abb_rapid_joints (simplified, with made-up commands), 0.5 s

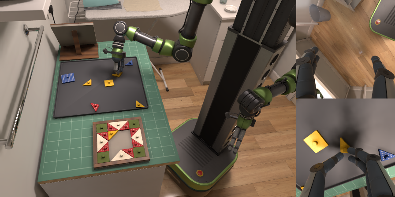R joints 53 -1 108 41 -103 102, 360 -471 45, 0 0 -100, -80 -60 0, 10, tips 0 -14 145, 12 13 147, -12 13 147. L joints -10 -43 135 0 -109 28, 212 239 21, 37 24 -90, -89 -20 -41, 126, tips 0 75 145, 12 -74 147, -12 -74 147. Torso joints 658. Base. Camera 895 369 870, -47 -50 -73, -76 64 5
T_ROB_R: MoveAbsJ [52.8,-1.2,108.4,41.5,-102.8,101.6], v10, fine, tool0;
T_ROB_R: g_MoveTo 9.6;
T_ROB_R: Set_thumb [0.0,-13.6,145.3];
T_ROB_R: Set_index [11.5,12.8,146.7];
T_ROB_R: Set_middle [-11.5,13.2,146.8];
T_ROB_L: MoveAbsJ [-10.5,-43.0,134.5,0.0,-108.7,28.1], v10, fine, tool0;
T_ROB_L: g_MoveTo 126.1;
T_ROB_L: Set_thumb [0.0,75.2,145.4];
T_ROB_L: Set_index [11.5,-74.1,146.5];
T_ROB_L: Set_middle [-11.5,-74.1,146.5];
Set_torso [657.6];
Set_base [0.0,0.0,0.0];

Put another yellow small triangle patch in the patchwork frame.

T_ROB_R: MoveAbsJ [52.7,-1.7,107.2,41.2,-101.5,100.6], v10, fine, tool0;
T_ROB_R: g_MoveTo 9.3;
T_ROB_R: Set_thumb [0.0,-13.7,145.2];
T_ROB_R: Set_index [11.5,12.9,146.9];
T_ROB_R: Set_middle [-11.5,12.5,146.9];
Set_base [0.2,0.0,0.0];
